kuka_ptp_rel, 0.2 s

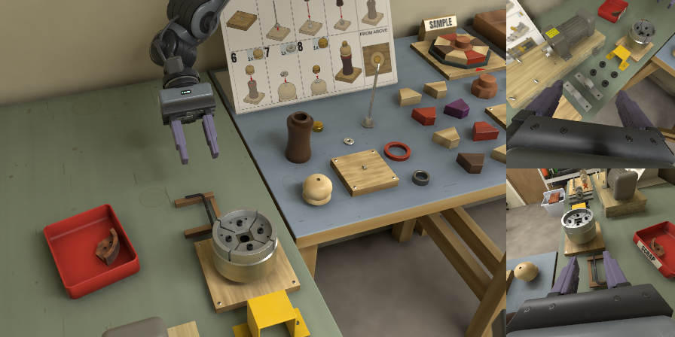R joints 80 81 -118 82 -11 53 -131, 471 -446 118, 36 79 -50, 91 -42 1, 44. L joints 100 39 -117 91 -26 18 -107, 611 88 215, 25 -65 -72, -96 -25 -11, 94. Torso joints 658. Base. Camera 877 140 705, -50 -55 -66, -74 67 0

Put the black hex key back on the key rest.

R: PTP_REL {A1 4.97, A2 3.08, A3 0.31, A4 0.19, A5 -8.95, A6 2.46, A7 -4.43}
R: GRIP(83.6)
